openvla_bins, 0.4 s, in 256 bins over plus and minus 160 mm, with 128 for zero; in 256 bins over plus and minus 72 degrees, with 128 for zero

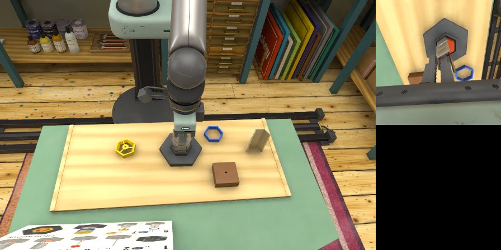R -14 29 685, -5 62 79, -5 -79 61, 7. Camera 1401, 5 -62 -78

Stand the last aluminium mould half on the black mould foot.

142 102 98 128 128 128 20
